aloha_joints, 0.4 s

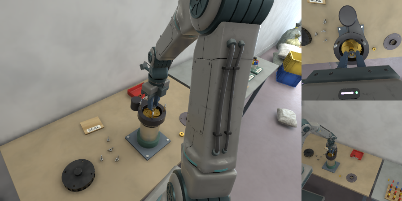R joints 43 17 6 120 -2 43 -30, 388 -249 1025, 0 0 -100, -9 -100 -1, 24. Torso joints 579. Base. Camera 65 210 1529, 45 -61 -65, -75 -66 10
[0.746, 0.300, 0.107, 2.102, -0.038, 0.742, -0.524, 0.22, 0.579, 0.000, 0.000, 0.000]

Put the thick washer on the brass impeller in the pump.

[0.741, 0.332, 0.102, 2.119, -0.043, 0.693, -0.519, 0.00, 0.579, 0.000, 0.000, 0.000]
